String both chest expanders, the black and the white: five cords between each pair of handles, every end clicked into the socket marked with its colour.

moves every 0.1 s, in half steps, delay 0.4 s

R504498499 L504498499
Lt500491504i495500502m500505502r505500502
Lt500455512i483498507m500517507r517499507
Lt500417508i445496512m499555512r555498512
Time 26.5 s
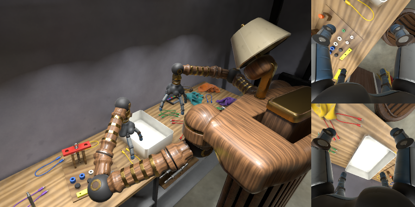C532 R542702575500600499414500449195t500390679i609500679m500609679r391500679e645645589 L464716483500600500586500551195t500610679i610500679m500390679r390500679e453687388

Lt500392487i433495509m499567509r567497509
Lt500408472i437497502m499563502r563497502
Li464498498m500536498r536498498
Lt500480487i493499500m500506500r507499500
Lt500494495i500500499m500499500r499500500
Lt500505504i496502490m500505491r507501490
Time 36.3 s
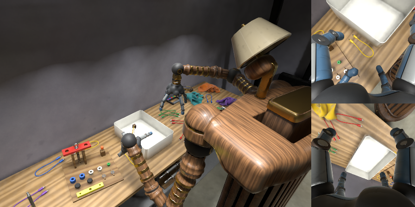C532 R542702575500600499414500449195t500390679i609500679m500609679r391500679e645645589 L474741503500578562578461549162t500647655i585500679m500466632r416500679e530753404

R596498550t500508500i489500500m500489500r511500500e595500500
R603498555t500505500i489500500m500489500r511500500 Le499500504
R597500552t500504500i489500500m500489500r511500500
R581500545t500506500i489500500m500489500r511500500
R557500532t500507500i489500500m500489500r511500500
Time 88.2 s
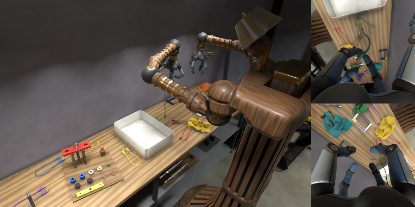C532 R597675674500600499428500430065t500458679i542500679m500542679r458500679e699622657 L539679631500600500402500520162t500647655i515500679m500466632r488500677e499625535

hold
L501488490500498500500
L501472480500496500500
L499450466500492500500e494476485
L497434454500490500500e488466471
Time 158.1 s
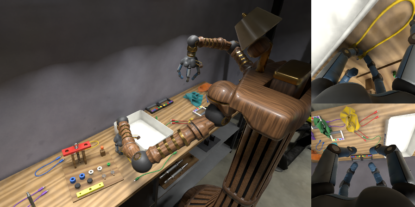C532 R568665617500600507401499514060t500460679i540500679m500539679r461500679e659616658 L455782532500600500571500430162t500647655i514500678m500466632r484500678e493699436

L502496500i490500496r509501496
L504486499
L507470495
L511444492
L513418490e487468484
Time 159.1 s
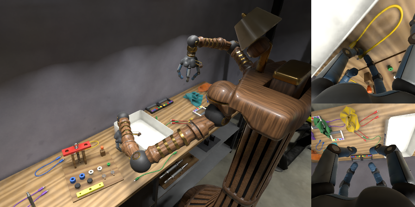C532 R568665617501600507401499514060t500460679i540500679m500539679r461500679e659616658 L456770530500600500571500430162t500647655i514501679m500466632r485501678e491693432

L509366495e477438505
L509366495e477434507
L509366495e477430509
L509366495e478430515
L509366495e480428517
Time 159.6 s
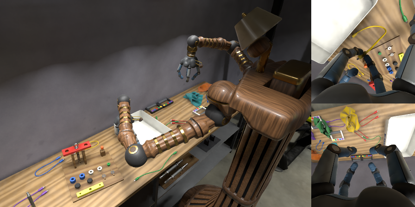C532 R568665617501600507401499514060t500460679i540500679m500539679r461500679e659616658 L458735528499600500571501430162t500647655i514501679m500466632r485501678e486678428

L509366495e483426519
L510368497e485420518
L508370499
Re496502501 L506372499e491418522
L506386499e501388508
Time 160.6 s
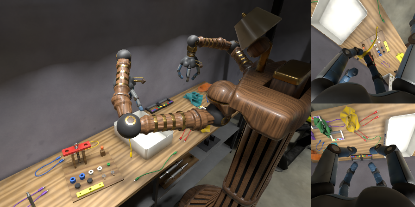C532 R568665617501600507401499514060t500460679i540500679m500539679r461500679e659616658 L461665525500600500571500430162t500647655i514501679m500466632r485501678e479634431

hold
hold
hold
hold
hold
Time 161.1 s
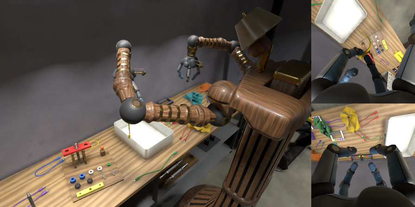C532 R568665617500600507401499514060t500460679i540500679m500539679r461500679e659616658 L461654525500600500571500430162t500647655i514501679m500466632r485501678e483616429

B500498499
B501490497
B502479495
B502468492
B502458488
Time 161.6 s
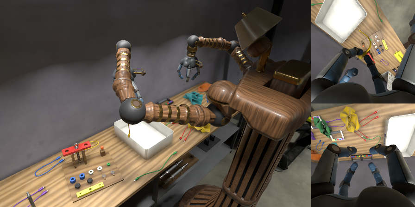C532 R568665617500600507401499514060t500460679i540500679m500539679r461500679e659616658 L461654525500600500571500430162t500647655i514501679m500466632r485501678e483616429

B503449486
B503442485
B503438484
B503437483
B503437483
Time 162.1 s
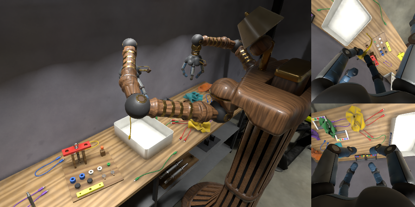C532 R580665629501600508401500517060t500460679i540500679m500539679r461500679e673616668 L471655540501600500569500428162t500647655i514501679m500466632r485501678e490616443

B503439483
B503443484
B503449486
B503457489
B502467491
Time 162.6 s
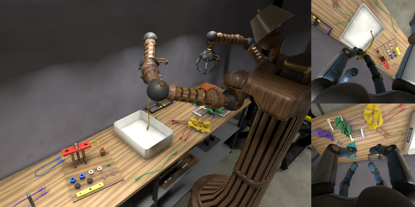C532 R613665657501600507403499523060t500460679i540500679m500539679r461500679e707616690 L498654575500600500565500424162t500647655i514501679m500466632r485501678e511616477

B501478494
B501490497
hold
hold
hold
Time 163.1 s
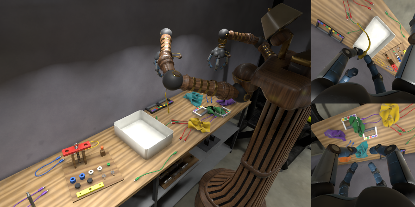C532 R640665678501600507404499528060t500460679i540500679m500539679r461500679e734616706 L521654602500600499561500421162t500647655i514501679m500466632r485501678e528616502

hold
hold
hold
hold
hold
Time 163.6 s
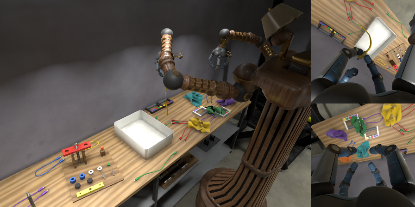C532 R641665679502600507404500528060t500460679i540500679m500539679r461500679e737616707 L522655603500600500561500420162t500647655i514501679m500466632r485501678e530616505

L502498498
hold
hold
hold
L516502496e505482495
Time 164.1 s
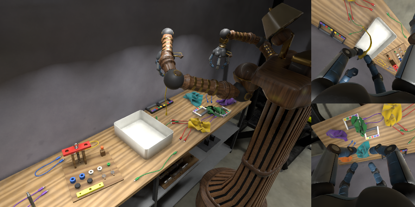C532 R642665679501600507404499528060t500460679i540500679m500539679r461500679e737616707 L522654604500600500560500420162t500647655i514501679m500466632r485501678e530616505

L529508490500498500500e515460480
L549516479500496500500e525444466
L571524471500494500500e523460462
L589532462502494500500e515492461
L599540459502492500500e509510462
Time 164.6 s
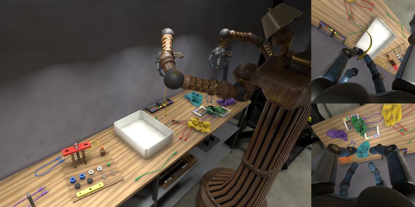C532 R641665679502600507404499528060t500460679i540500679m500539679r461500679e737616707 L523655604500600500560499420162t500647655i514501679m500466632r485501678e531615504

L599546459500492498500e505514467
L595552462500494498500e497532478
L587566471502494498500e490546489
L574582483500494498500
L542590512499496496500
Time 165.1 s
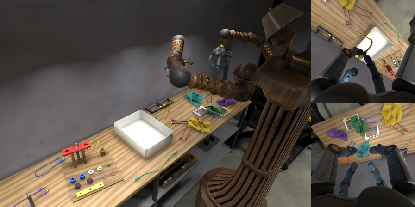C532 R642665679501600507404499528060t500460679i540500679m500539679r461500679e737616707 L543663595499600500565501424162t500647655i514501679m500466632r485501678e536607492

L509590545
L487588565500498498500e468546569
L480586570e472542573
L478584570
L478582568
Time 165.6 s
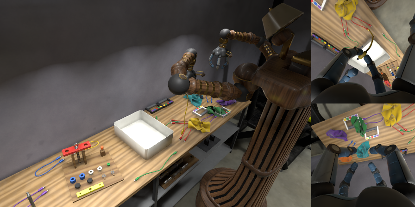C532 R642665679501600507404499528060t500460679i540500679m500539679r461500679e737616707 L563683590499600500569501428162t500647655i514501679m500466632r485501678e534616491

L478582568
L476584570e488552572
L474584571e490552570
L476582570e494554570
Re494502501 L476584570e498554569
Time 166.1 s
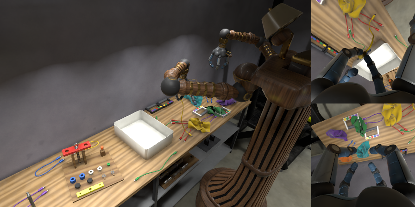C532 R641665679502600507404499528060t500460679i540500679m500539679r461500679e737616707 L557708609501600499570498429162t500647655i514501679m500466632r485501678e527630510

L476586570e502556568
L478578572
L481576576
L485570579
L488568581e520542582
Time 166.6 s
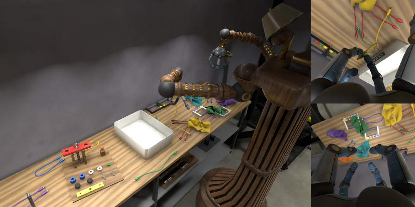C532 R642665679502600507404500528060t500460679i540500679m500539679r461500679e737616707 L550733629501600499570498429162t500647655i514501679m500466632r485501678e525645529

L490564582
L490560584
L491558578
L488552570e535534574
L482546553e531526558
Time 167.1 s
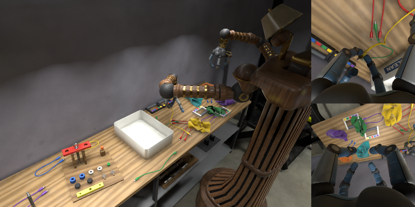C532 R642665679502600507404499528060t500460679i540500679m500539679r461500679e737616707 L545755650501600498570498429162t500647655i514501679m500466632r485501678e528658550

L477538536
L479528523
R502498498 L484518515
L491508507
hold
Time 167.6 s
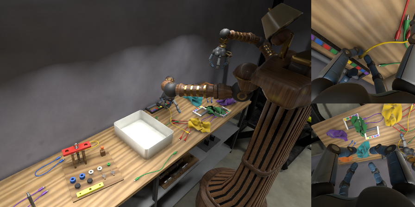C532 R642665679502600507404499528060t500460679i540500679m500539679r461500679e737616707 L541771670501600498570498429162t500647655i514501679m500466632r485501678e537668571

L500498500502500502500
hold
L502498498
hold
hold
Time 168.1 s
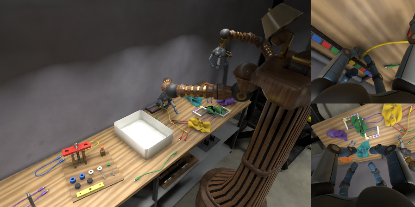C532 R642665679501600507404499528060t500460679i540500679m500539679r461500679e737616707 L537776674500600499570499429162t500647655i514501679m500466632r485501678e539672575

L498504502
L497512505
L495518507
L493518509500502500500
L491510509
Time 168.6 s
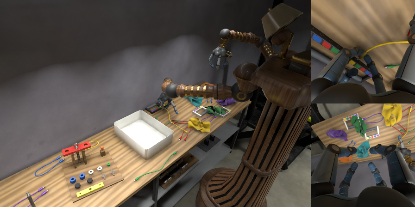C532 R642665679501600507404499528060t500460679i540500679m500539679r461500679e737616707 L537776674500600500570500429162t500647655i514501679m500466632r485501678e539672574

L491502509500500500500
L491498507
L495498505
L498498502
hold
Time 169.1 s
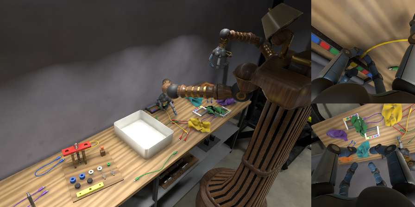C532 R642665679501600507404499528060t500460679i540500679m500539679r461500679e737616707 L535780676500600500569500428162t500647655i514501679m500466632r485501678e542674578

hold
hold
hold
hold
hold
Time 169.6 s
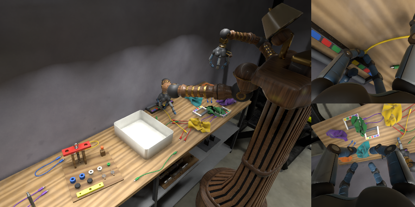C532 R642665679501600507404499528060t500460679i540500679m500539679r461500679e737616707 L534780678500600500570499428162t500647655i509502677m500466632r489502676e543675579

L500500500
L498502502
hold
L500502500
L498504502
hold
L498504500
L498504500
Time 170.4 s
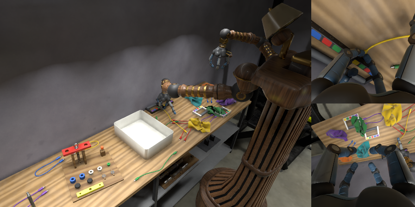C532 R642665679501600507404499528060t500460679i540500679m500539679r461500679e737616707 L533780678500600499570499428162t500647655i509503677m500466632r489504676e543675580

L498504502
hold
L498506502
hold
L498506500
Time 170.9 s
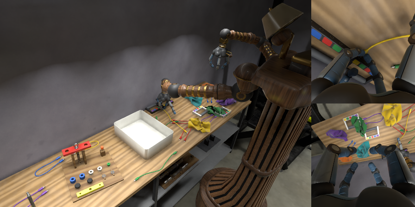C532 R642665679501600507404499528060t500460679i540500679m500539679r461500679e737616707 L533780678500600499570499428162t500647655i509504677m500466632r489505676e544675581

hold
L498506502
L496506503
hold
hold
L498504502
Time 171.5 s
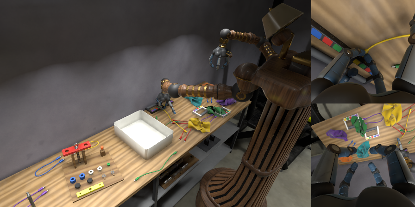C532 R642665679501600507404499528060t500460679i540500679m500539679r461500679e737616707 L533780679501600499570499428162t500647655i509505676m500466632r489506676e544675581

hold
hold
L498504500
hold
hold
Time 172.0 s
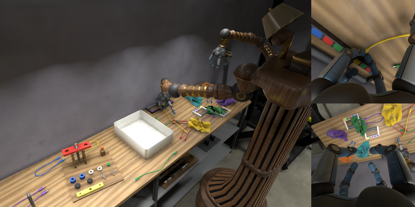C532 R642665679501600507404499528060t500460679i540500679m500539679r461500679e737616707 L532780679501600499570499428162t500647655i509506676m500466632r489506676e544675582

L502502498
L503502495e503498504
L503502495
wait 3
Li508500501r492500501
hold
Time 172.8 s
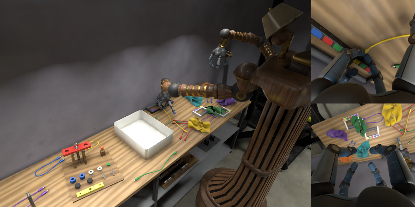C532 R642665679501600507404499528060t500460679i540500679m500539679r461500679e737616707 L532780679500600499570499428162t500647655i509503677m500466632r489504676e544674581

Li508500501r492500501
Li507500500r492499500
Li503498501r498498501
Li501498501r501497501
Li499498502r504498501
Lr503498501
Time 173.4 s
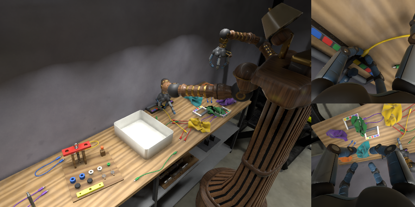C532 R642665680501600507404499528060t500460679i540500679m500539679r461500679e737616707 L532781679500600500570499428162t500647655i516503677m500466632r482504677e544674581

Li499499501
hold
hold
L509498491
L514498484
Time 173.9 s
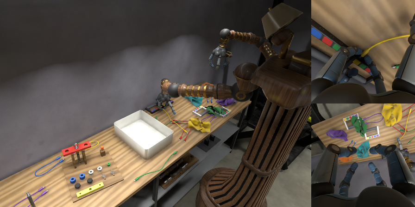C532 R642665679501600507404499528060t500460679i540500679m500539679r461500679e737616707 L532780679500600500570500428162t500647655i518501679m500466632r482500679e544674581

L517498479
L521500477
L517506481500502500500
L508510487
L505506493
L503502495
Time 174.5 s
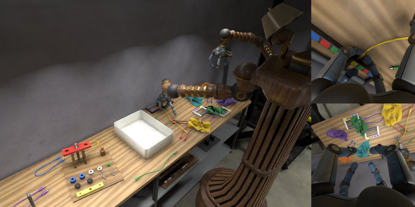C532 R642665679501600507404499528060t500460679i540500679m500539679r461500679e737616707 L535780676500600500570500428162t500647655i517500679m500466632r482500679e542674578

hold
Li501501500
Li490501498r508501499
Li492501499
Li494501500r506501500
Li497501499r503500499
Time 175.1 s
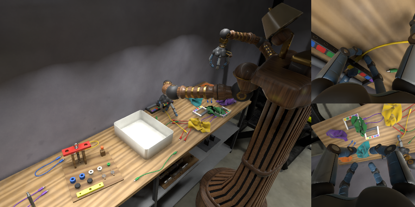C532 R642665679501600507404499528060t500460679i540500679m500539679r461500679e737616707 L537782674500600500569500428162t500647655i517499679m500466632r483500679e541675575

Li497501499r501500500
Li496501499
Li495501499
hold
hold
Li497501499
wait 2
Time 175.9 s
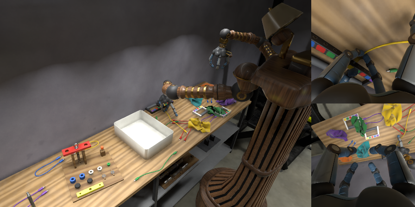C532 R642665679501600507404499528060t500460679i540500679m500539679r461500679e737616707 L537782674500600500569500428162t500647655i509500679m500466632r488500679e541675575

L499500504
L497498508
L494496513
L490494514i496499499e511498523
L488492514e511496521
L488490512r503495498e509494519
Lr504495498e508500513
L498496502r505495498
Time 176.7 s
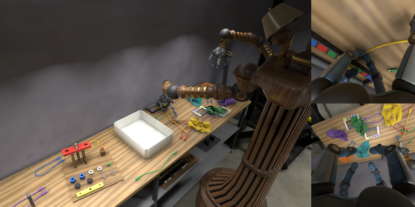C532 R642665679501600507404499528060t500460679i540500679m500539679r461500679e737616707 L536782675500600499569499428162t500647655i508504679m500466632r487503680e542675577

L503498495i494495497r505497498
L509500491r505498498
L507500493
hold
hold
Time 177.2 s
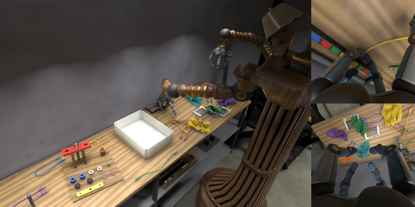C532 R642665679501600507404499528060t500460679i540500679m500539679r461500679e737616707 L535780677500600499569499428162t500647655i509506680m500466632r486502680e543674579

Li508500502r492502501
Lr492503501
Lr492504501
Li506499501r497501499
Li504499500r502499498
L502496498i504498499r504498498
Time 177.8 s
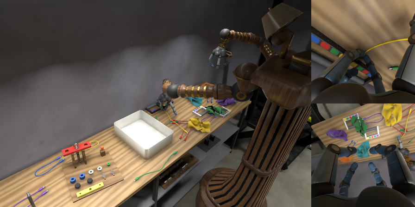C532 R642665679501600507404499528060t500460679i540500679m500539679r461500679e737616707 L536780676500600500569500428162t500647655i509502680m500466632r485499680e542674578

Li501499499
Li499499498
hold
hold
L507498493i500500499
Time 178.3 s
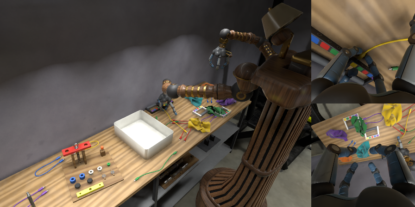C532 R642665679501600507404499528060t500460679i540500679m500539679r461500679e737616707 L536780676500600500569500428162t500647655i518501681m500466632r480501679e542674577

L512500486
L510506484
L504512489
L501508494
hold
hold
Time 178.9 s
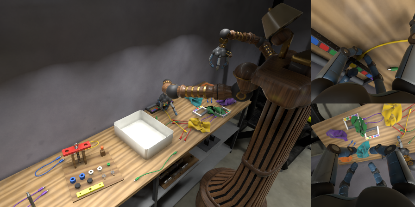C532 R642665679501600507404499528060t500460679i540500679m500539679r461500679e737616707 L537780675500600500569500428162t500647655i517500679m500466632r482500679e541674576

Li492500499r508499499
hold
Li494500499r506499499
Li500500501r500500501
Li503499502r497500502
Li504499503r496500503
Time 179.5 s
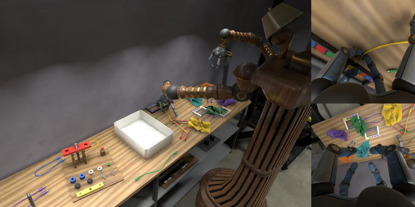C532 R642665679501600507404499528060t500460679i540500679m500539679r461500679e737616707 L537782673500600500569500428162t500647655i516500679m500466632r484500679e541675575

Li505499503r494500503
L502502498
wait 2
L496500503
L493498507
L492496511
L490496512e511498521
L489494510i500499500r500499500e509496521
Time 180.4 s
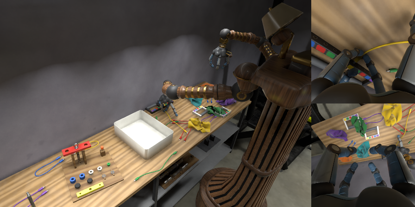C532 R642665679501600507404499528060t500460679i540500679m500539679r461500679e737616707 L537782673500600500569500428162t500647655i512500679m500466632r487500679e541675575

L491492509i496500499r501499500
L497492505i496500499
L502494498i495500499
L507496491r504500499
L512498488i495499499r505500499
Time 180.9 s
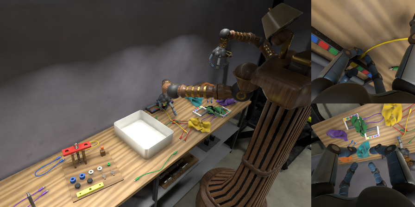C532 R642665679501600507404499528060t500460679i540500679m500539679r461500679e737616707 L534781676500600499569499428162t500647655i515499681m500466632r483500681e542674578

L509498491r506500498
Li495500498
Li494500498r505500498
hold
Li504500500r492501501
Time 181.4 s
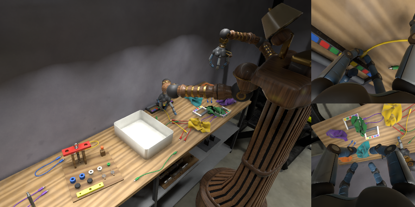C532 R642665679501600507404499528060t500460679i540500679m500539679r461500679e737616707 L535780676500600500569500428162t500647655i513499682m500466632r483500682e542674577

Li508500501
Lr492501501
Li506501500r492500500
Li504501499r499500498
Lr503500497
